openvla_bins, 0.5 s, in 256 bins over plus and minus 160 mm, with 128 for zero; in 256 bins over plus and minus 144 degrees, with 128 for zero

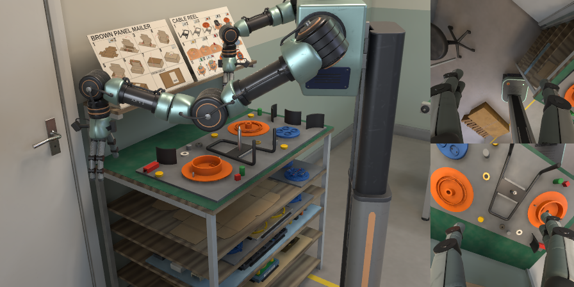R 62 -216 1962, 4 92 39, -16 39 -91, 126, tips 0 -75 146, 12 74 147, -12 74 147. L -311 59 1352, 3 92 39, 16 -39 91, 126, tips 0 75 145, 12 -74 147, -12 -74 147. Base. Camera 853, -4 -92 -40

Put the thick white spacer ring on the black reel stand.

125 129 125 128 128 128 255 128 128 128 128 128 128 128 128 128 125 132 125 128 128 128 255 128 128 128 128 128 128 128 128 128 128 127 128
